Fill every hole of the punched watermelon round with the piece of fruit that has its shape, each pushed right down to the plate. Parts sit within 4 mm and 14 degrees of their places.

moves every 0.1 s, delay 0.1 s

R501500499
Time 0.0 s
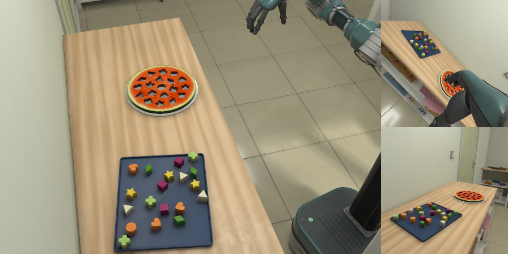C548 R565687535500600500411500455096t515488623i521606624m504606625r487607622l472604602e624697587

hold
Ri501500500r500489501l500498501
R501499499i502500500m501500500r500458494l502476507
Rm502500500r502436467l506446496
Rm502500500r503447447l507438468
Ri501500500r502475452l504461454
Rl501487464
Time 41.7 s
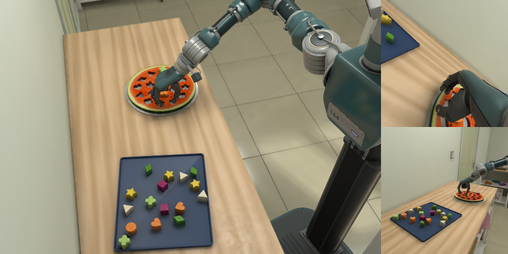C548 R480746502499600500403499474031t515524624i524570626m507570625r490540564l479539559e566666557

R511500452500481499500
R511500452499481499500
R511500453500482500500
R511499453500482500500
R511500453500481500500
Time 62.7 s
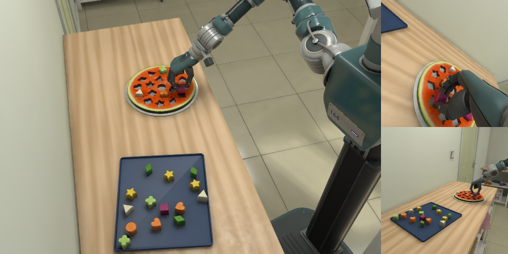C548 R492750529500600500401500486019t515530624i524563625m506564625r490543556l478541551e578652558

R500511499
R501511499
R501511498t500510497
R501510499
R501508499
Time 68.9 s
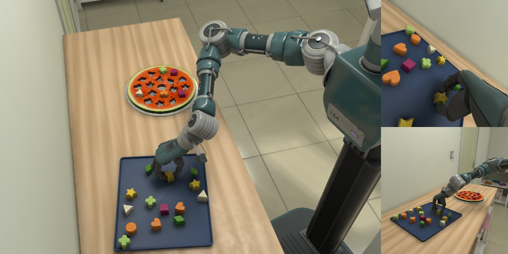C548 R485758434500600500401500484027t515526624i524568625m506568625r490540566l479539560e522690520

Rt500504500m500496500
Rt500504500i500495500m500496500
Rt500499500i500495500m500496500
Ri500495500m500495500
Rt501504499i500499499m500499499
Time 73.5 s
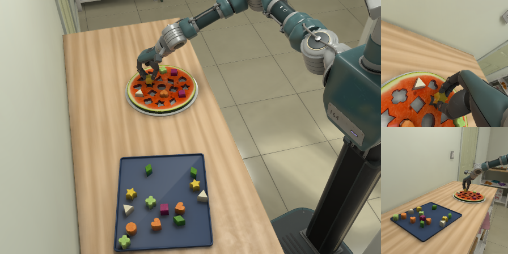C548 R460752543500600500405500532015t515532624i524561625m506562625r490543556l478542551e558668554

R501510499
R502509499
R502509500
R501510499
R501510499
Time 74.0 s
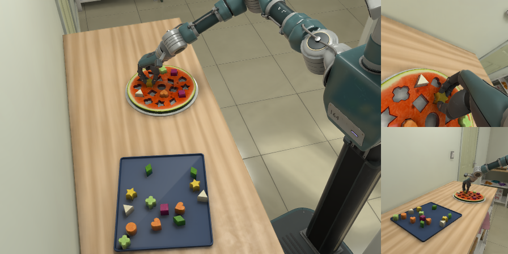C548 R460757543499600500405500532015t515532624i524561625m506562625r490543556l478542551e556669553

R501507499
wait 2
R501504499t501505499i500498500m500498500
R501502499t500501500i500500501m500499500
R501501499t500499500i500501500m500501500
R501500499t500498500i500502500m500502500
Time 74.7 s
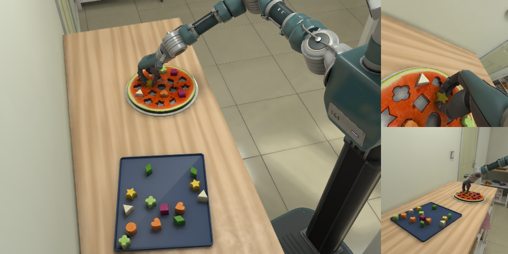C548 R460758543499600500405500532016t515531624i524561626m506562625r490543556l478542551e556669553

Rt500498500i500503499m500503500
Rt500498500i500504500m500504500
Rt500497500m500504500
R502498499m500502500
R502492499t500499500i500502500m500501500r500499502l500499501
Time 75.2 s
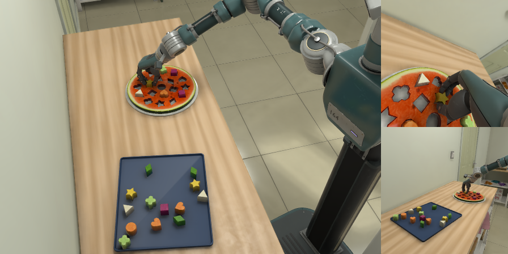C548 R460758543500600500405500532024t514527624i524565625m506566625r490543556l478542551e556669553

R502485497i500502500m500501500r500498506l501498505
R503478486500499500500r500498504l500499504
R504475473500497500500r500499507l500499503
R504480458500494500500r500499505l501498503
R504489448500491500500r500499505l501498503
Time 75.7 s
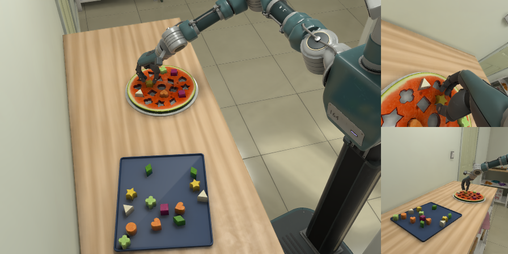C548 R461749536500600500405500530026t514526624i524567625m506567625r490541562l478540555e558667554

R505495443500489500500r500500502
R505498442500488500500r500500501
R505499442500488500500l500501501
R505500442500488500500
R505500443500489500500
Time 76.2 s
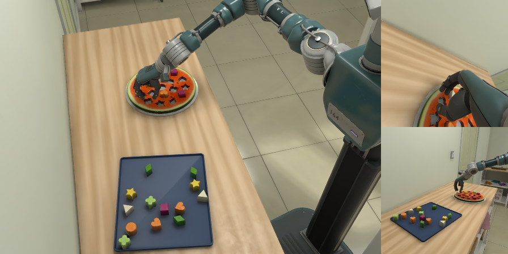C548 R463747506499600500400499510026t514526624i524567625m506567625r490540566l479538558e551671550

R505499442500489500500l500500501
R505499442500488500500l500500501
R505500442500488500500e476510483
R505500443500488500500e475509480
R505499443499488500500
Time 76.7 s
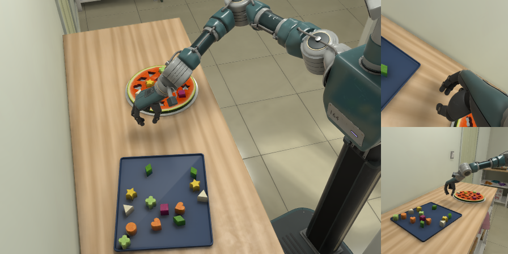C548 R465747478500600500400500490026t514526624i524567625m506567625r490540566l478539559e541676544

R506501443499489500500
R505502443500489500500
R504505448500491500500
R504506455500493500500
R504508469500496500500
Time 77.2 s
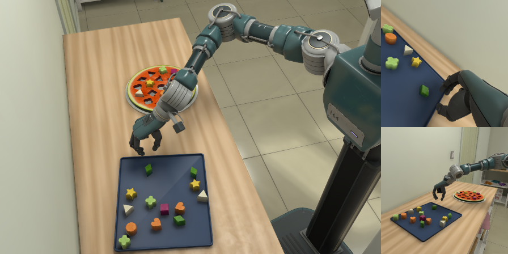C548 R467748446500600500405500469026t514526624i524567625m506567625r490540566l478539559e526683527

R503508483
R502506494
R501501498499500501500
Re500497501
hold
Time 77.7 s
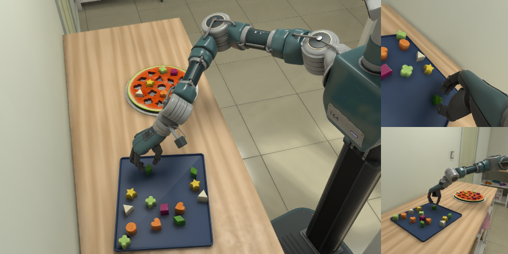C548 R468751439499600499406499467026t514526624i524567625m506567625r490540566l478539559e524685524

hold
R502503499500499500500
R501507499
R501511500501499500500
R501512500
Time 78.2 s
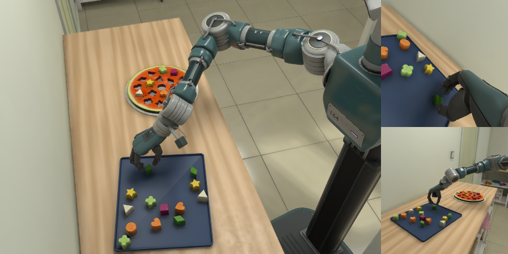C548 R468753439499600499406499466026t514526624i524567625m506567625r490540566l478539559e524686523

R501511500
R501508499
R502504499
hold
hold
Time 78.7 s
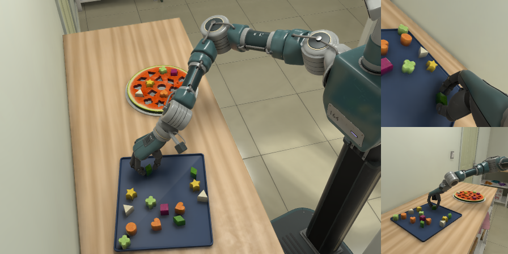C548 R468758439500600500406500466026t514526624i524567625m506567625r490540566l478539559e524687523

hold
Rt501505500i500495500m500496500
hold
Ri500495500m500496500
Rt500504500i500495500m500496500
Rt500499500i499500500m500496500
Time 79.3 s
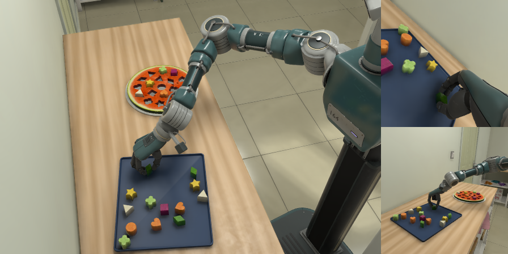C548 R468758439500600500406500466018t515530625i524562626m506563625r490540566l478539559e524687523

Rt500501499i499499499m500501500
Rt501506498i499497499m500499499r500500499l500500499
Rt501512497i499495499m500498499r500500497l501500497
Rt501512497i499494498m500495498
Rr500500497l501501497
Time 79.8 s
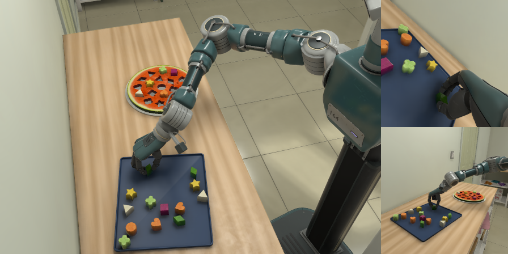C548 R468758439500600500406500466016t515532624i523562626m506563625r490540564l479539557e524687523

Ri499493498r500500497l501501497
hold
Rr500500497l500500498
Rr500500497l500500498
R501496500
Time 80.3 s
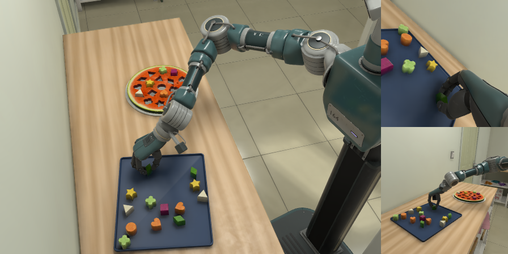C548 R468758439500600500406500466015t515532624i523561625m507563625r490540560l479540554e524687523

R501489500
R501479503r500501498l500501499
R501470510
R498469524500504500500
R496478541500509499500r499501499l500501499
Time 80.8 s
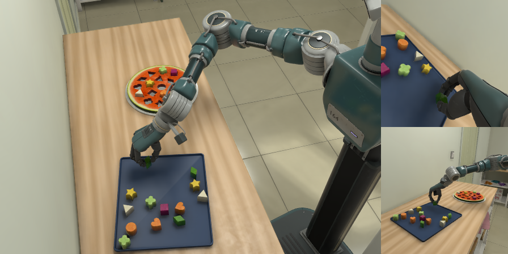C548 R467747444499600500405499468015t515532624i523561625m507562625r490541557l479541552e526683528

R494487552500512500500
R493494556500514500500
R493496556500515500500r500502499
R493498556500515500500
R493499556500515500500
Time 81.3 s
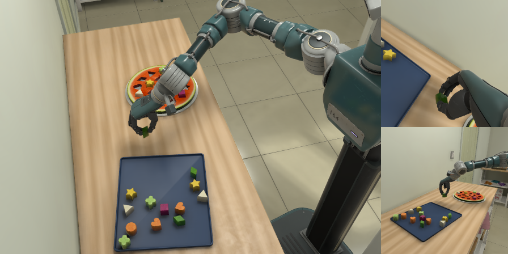C548 R463743473500600500400500493015t515532624i523561625m507562625r490543556l478542551e538677541

R493499556500515500500
R493499556501515500500
R493499556501515500500
R494499556501515500500
R494499556500514500500
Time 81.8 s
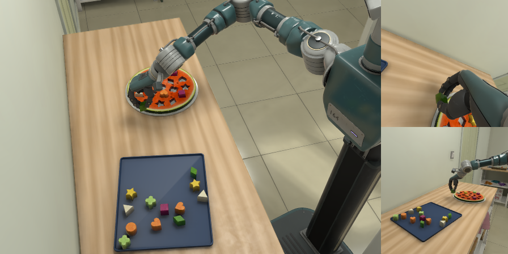C548 R458743504500600500402500520015t515532624i523561625m507562625r490543556l478542551e547672548

R493499555500514500500
R493499556501515500500
R493500556501515500500
R494501555500515501500
R494503552500513501500
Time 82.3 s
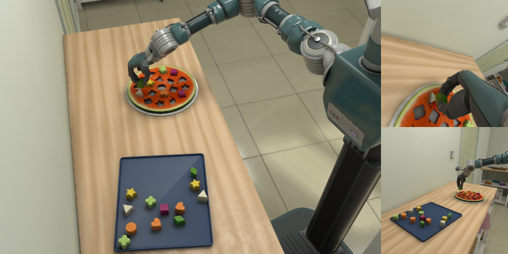C548 R453744531501600500410501543015t515532624i523561625m507562625r490543556l478542551e551670550

R495506547501511500500
R496509536501507500500
R498510521
R500508510500501501500
hold
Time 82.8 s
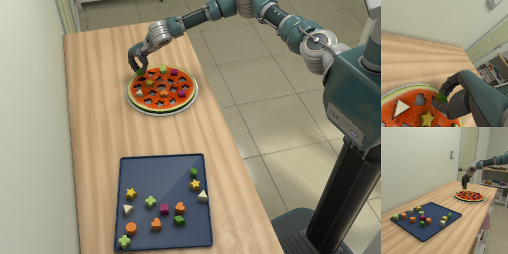C548 R450749551501600500417500555015t515532624i523561625m507562625r490543556l478542551e550671550

hold
hold
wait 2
R501498499
hold
hold
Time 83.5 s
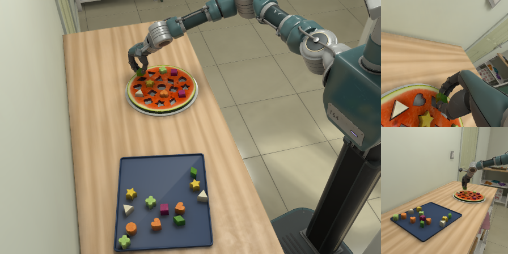C548 R450749551500600500417500556015t515532624i523561625m507562625r490543556l478542551e550671550

hold
R502503499500503500500
R502506499500505500500
R502509499
R502510500501502500500
R502511500
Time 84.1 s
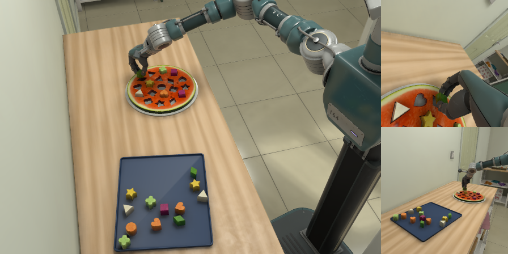C548 R451751551500600500419500559015t515532624i523561625m507562625r490543556l478542551e549672549

R501510499500500500500
R501509499
R502509499
R502510499
R501510500
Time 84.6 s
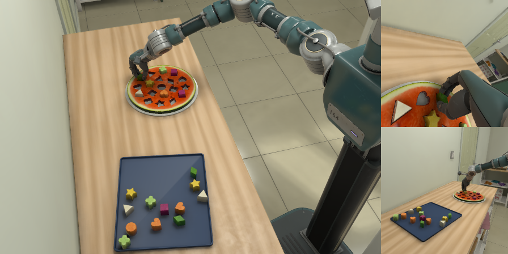C548 R451757551500600500420500560015t515532624i523561625m507562624r490543556l478542551e547674548

R502507500
R502505499
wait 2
R502504499t501505499i500497499m500499500
R502502499t500501500i500499500m500499500
R501501499t500499500i500501500m500501500
R501500499t500498500i500502500m500502500
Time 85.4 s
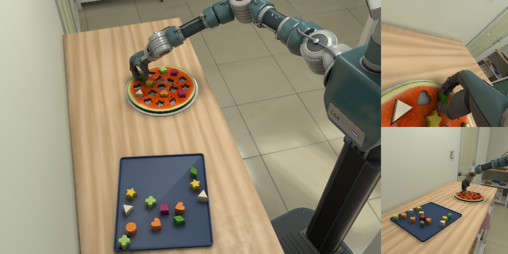C548 R451758551500600500420500560016t515530624i524561625m507562624r490543556l478542551e547675548

Rt500498500i500503500m500503500
Rt500498500i500503500m500503500
Rt500497500
R502498499
R502492499i500501500
R503485497t501499500i500503500r500499501l500499501
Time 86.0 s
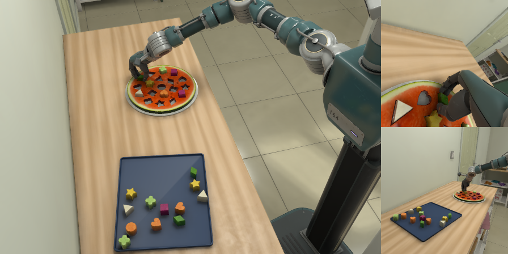C548 R450758551501600500420500560023t514527624i523564625m507566624r490543556l478542551e547674548

R507478489m500501500r500500503l501498503
R511474478500498500500m500502501r500499505l500498505
R516478464500496500500r500497505l500499503
R520486453500494500500r500498505l500500502
R523494449500493500500r500500503l501500502
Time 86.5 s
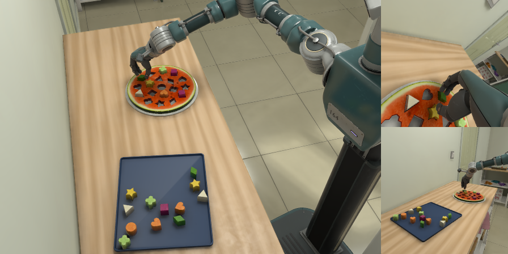C548 R455747540500600500418500557026t515526624i523567625m507567625r490541561l478539555e552670551

R523497449500493500500r500501503
R523499448500493499500r500500502
R523500447499493499500l500500502
R523500447499493500500r500499501
R523500448500493500500r500499501l500500502
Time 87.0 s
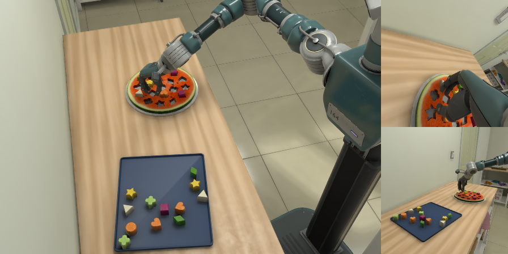C548 R468746512500600500411500546026t515526624i523567625m507567625r490541565l479539558e552670551

R523500449500493500500r500500501
R523500448499492500500
R523500448499492500500
R523500448500493499500
R523500448500493499500e478514483
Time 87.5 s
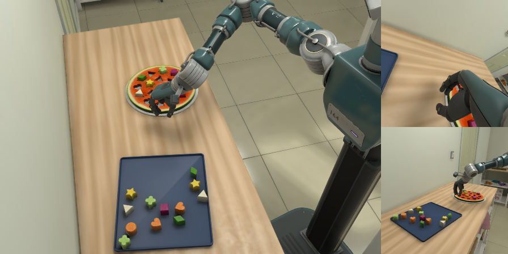C548 R480746485500600499406500533026t515526624i523567625m507567625r490540566l479539559e544676546

R522500448500493500500e476514479
R522499448500493500500
R524500448500493500500
R523500448500493500500
R523501448500493500500
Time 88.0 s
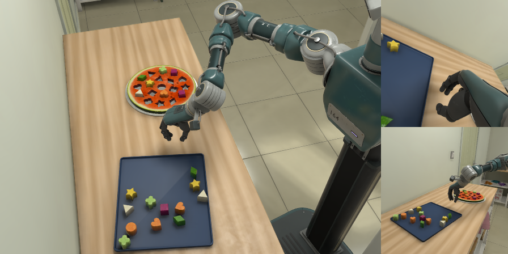C548 R491746457500600500402500521026t515526624i523567625m507567625r490540566l479539559e530686532

R523501448499493500500e476517462
R523502449499493500500
R521504453500494500500
R518507460500495500500
R513509472
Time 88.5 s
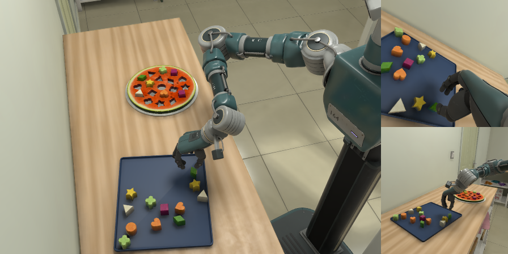C548 R503748431500600499400500509026t515526624i523567625m507567625r490540566l479539559e520696511

R508509485
R504506494
hold
hold
hold
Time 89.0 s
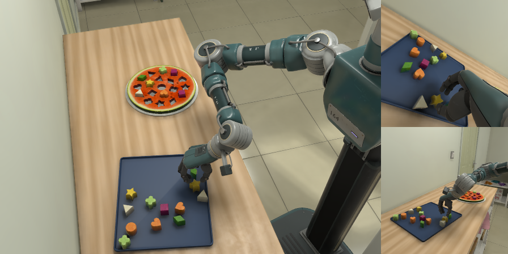C548 R505751425500600499400500507026t515526624i523567625m507567625r490540566l479539559e519699507

hold
hold
R501500500
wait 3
R502503500
R502507500500499500500
R501510500
R501512500
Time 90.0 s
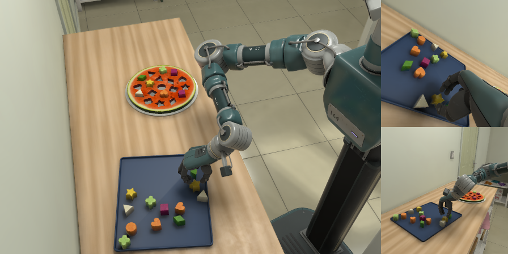C548 R505754425500600499400500507026t515526624i523567625m507567625r490540566l479539559e519700507

R501511500
R501508500e500499500
R501504499
hold
hold
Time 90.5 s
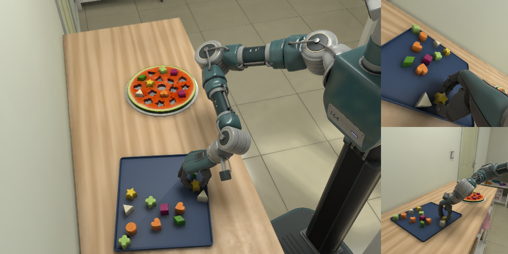C548 R505757425500600499400500506026t515526624i523567625m507567625r490540566l479539559e520700507

R502500500
Rt500502500i500498500m500497500
Rt500504500i500496500m500495500
R501499500i500496500
Rt500503500i500496500m500495500
Rt500499500i500496500m500495500
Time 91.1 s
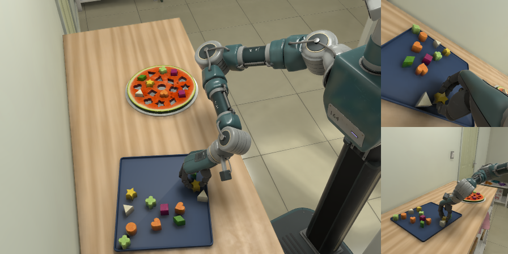C548 R506758425500600499400500507020t515529624i524564625m507563625r490540566l479539559e520700507

Ri500495500m500497500
Ri500495500m500501500
Ri500495500
Ri500494500
Rt500501500i500493500
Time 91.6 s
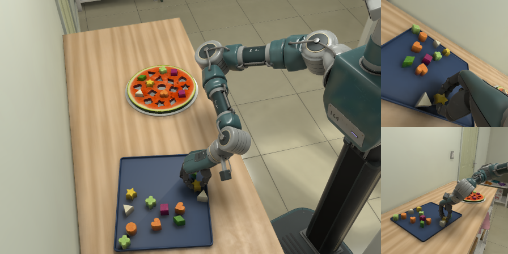C548 R506757425500600499400500506019t515527624i524559626m507562626r490540566l479539559e520700507

Rt500503500i499498499m500498499
Rt501509498i499497498m500496498r500500499l500500499
Rt501513497i499497497m499494498r500500497l501500497
Rt501510498i499496498m499496499
Ri499494498r500500497
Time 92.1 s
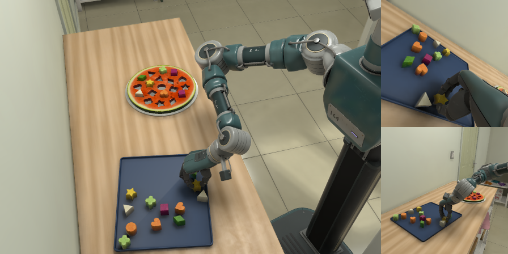C548 R506758425500600499400500506015t515529624i524558626m506560625r490540564l479539558e520700507

Rr500500497l500500498
Rl500500498
Rr500500497l500500498
R501498499i498494498r500500497l500501498
R501493499
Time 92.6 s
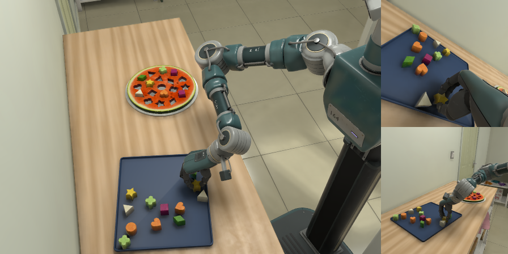C548 R506758425500600499400500507015t514529624i525558626m506560625r490540560l479539554e520700507

R501486500
R501476504r500501498l500501498
R501470511
R500473528501501500500
R498481543501502500500r499501499
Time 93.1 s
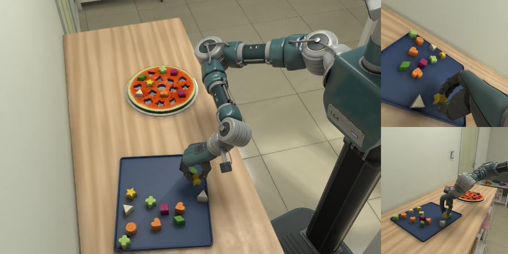C548 R505747429500600499400500507015t514529624i524558626m506559625r490541557l478541552e520695513

R497489552500503500500
R497495553500503500500
R497497553500503500500
R497498552500503500500
R497499552500503500500
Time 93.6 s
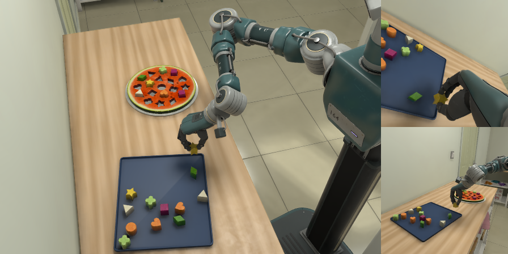C548 R503743456500600499401500512015t514529624i524558626m506559625r490542557l478541552e537682539

R497499553500503500500
R497499553500503500500
R497499553500503500500
R497499553500503500500e544470520
R497499553500503500500
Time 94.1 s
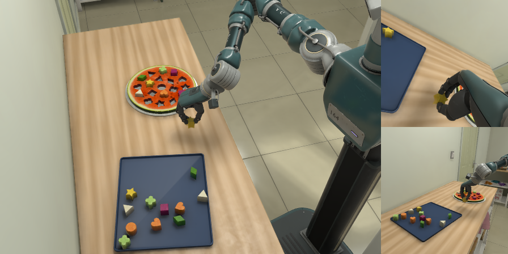C548 R500743485501600499401501517015t514529624i524558626m506559625r490542557l478541552e560664554

R497498553500503500500
R497499553501503500500
R497499553501503500500t502510497i499493497r500501499
R496500553500503500500t502509498i499493498
R496501553500504501500t501508498
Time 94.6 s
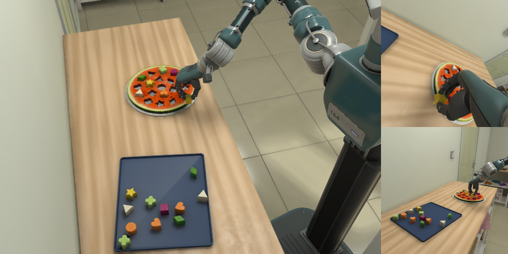C548 R498743514501600499403501522015t515529624i524558625m506560625r490542556l478541551e577652558

R496503551
R497506546500502500500t501509498m501498499e510494500
R497508538500502500500t502510497i498492497m501497499
R498510525t502511497
R500510512t502510497l500501499
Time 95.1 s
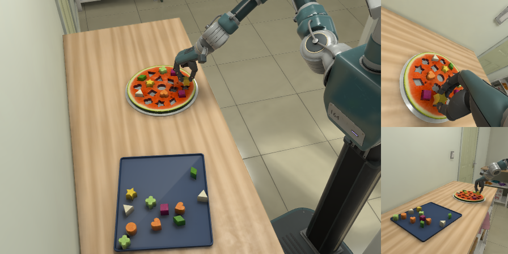C548 R495746538501600499404501527015t514529624i524557626m507560625r490542556l478541551e582649558

R500506503t502509498i498493497m500498499
Rt502508499i498494498r500501500
hold
R501500499t502508498l501499501
hold
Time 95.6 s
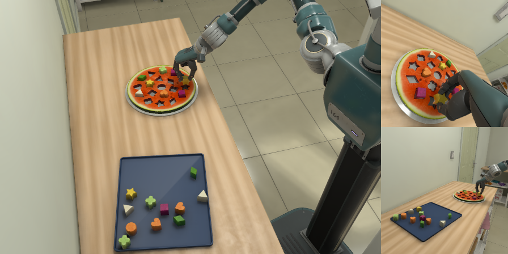C548 R495749540501600499404501527015t515529625i524558626m507560625r490543556l478542551e582649558

R500503499500501500500
R499506499500502500500
R499510499
R500512499
R500511499
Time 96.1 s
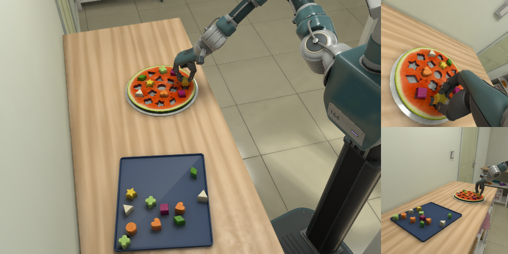C548 R495752540501600499404501529015t515529624i524558626m507560625r490543556l478541551e580652558

R501510499
R501509499
R501508500
R501508499
R501509499t501510498i499493498
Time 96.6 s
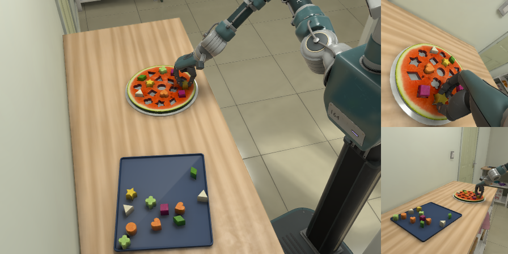C548 R495756540500600499404501528015t515529624i524558626m507559624r490543556l478541551e578654559

R500507499t501511497i499492497
Rt502512497m500497499l500501500
hold
Rm500498500
Rt501509498i498494498
R501502499t500503500i499498500m500499500
Rt500499500i500501500m500501500
R501501499t500499500i500501500m500502500
Rt500498500i500502500m500503500
R501500499t500498500i500503500m500503500
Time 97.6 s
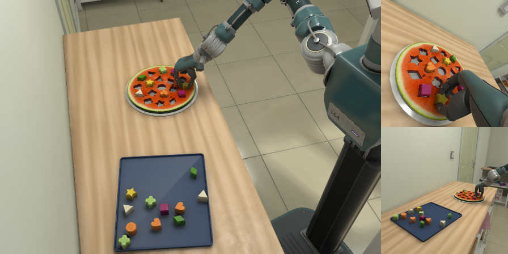C548 R495758540501600499404501528018t515527624i524559626m506560624r490543556l478542551e577655559

Rt500494500i500508500m500508501r500499501l500499501
Ri501514500m500511501r500500503l500498503
Rt500497500i500514499m500508501r500499504l501498506
Rt501501500i499511499r500499503l500499503
Ri499503500r500497504
